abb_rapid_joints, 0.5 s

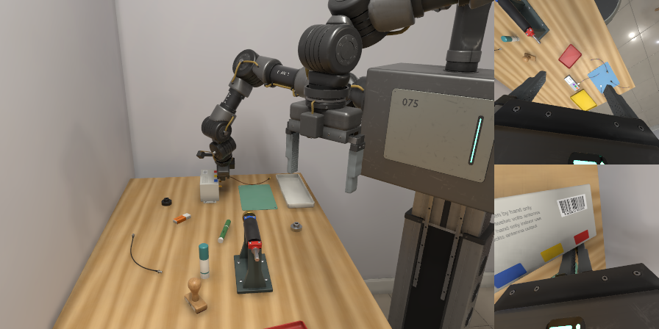R joints 32 102 -91 96 -54 -24 -49, 51 -792 53, -38 -46 -80, -52 -61 60, 7. L joints 138 -12 -115 87 -55 49 -166, 451 -73 387, 0 0 -100, 0 100 0, 110. Torso joints 762. Base. Camera 964 262 635, -66 -66 -36, -71 71 0
T_ROB_R: MoveAbsJ [32.0,101.8,-91.3,96.0,-53.8,-24.5,-49.1], vmax, fine, tool0;
T_ROB_R: g_MoveTo 7.1;
T_ROB_L: MoveAbsJ [138.3,-12.0,-115.0,86.7,-54.8,48.9,-166.2], vmax, fine, tool0;
T_ROB_L: g_MoveTo 110.0;
Set_torso [762.3];
Set_base [0.0,0.0,0.0];

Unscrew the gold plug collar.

T_ROB_R: MoveAbsJ [37.4,109.3,-103.9,85.1,-29.5,12.9,-64.9], vmax, fine, tool0;
T_ROB_R: g_MoveTo 19.1;
T_ROB_L: MoveAbsJ [138.3,-12.2,-115.1,86.4,-54.8,49.1,-166.3], vmax, fine, tool0;
Set_torso [761.5];
